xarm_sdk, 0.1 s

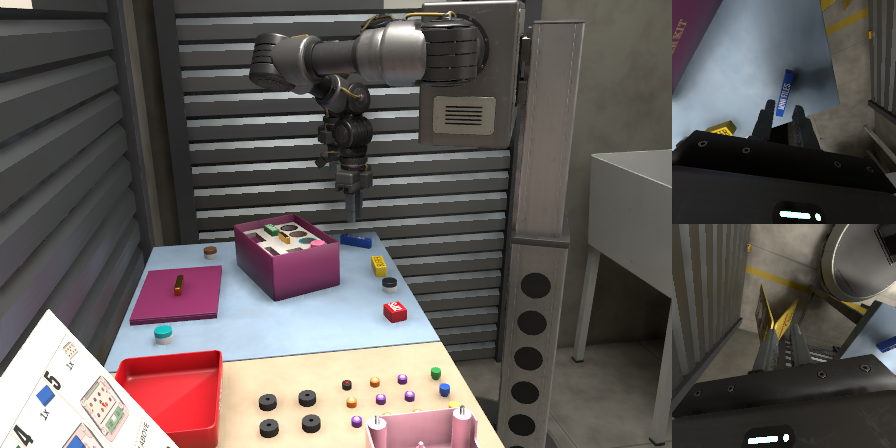R 461 -280 132, 0 0 -100, -84 54 0, 19. L 325 -12 83, 0 1 -100, -17 -98 0, 26. Base. Camera -83 1327 553, 30 -89 -33, -95 -31 -2
right.set_servo_cartesian([461.2, -280.4, 132.4, -179.9, 0.0, -122.8])
right.set_gripper_position(145)
left.set_servo_cartesian([324.5, -12.0, 82.8, -179.8, 0.3, -10.0])
left.set_gripper_position(200)
base.move(0.0, 0.0, 0.0)

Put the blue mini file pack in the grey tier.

left.set_servo_cartesian([324.7, -12.1, 77.7, -179.8, 0.3, -9.9])
